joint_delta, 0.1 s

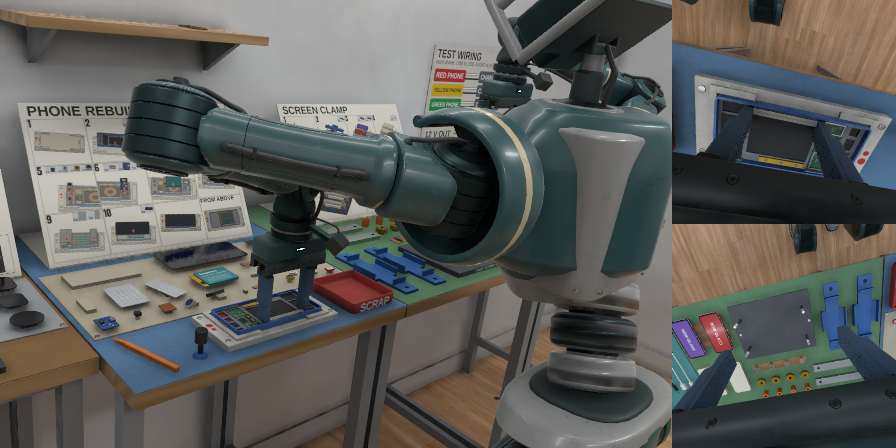R joints 126 68 -91 124 -60 108 -119, 312 -272 271, 0 0 -100, 0 100 0, 110. L joints 108 60 -124 134 -96 71 -108, 320 229 29, 0 1 -100, 0 100 1, 65. Torso joints 366. Base. Camera -346 793 460, 68 -67 -31, -67 -73 11

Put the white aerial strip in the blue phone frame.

L497499500498498498506497 B500500500
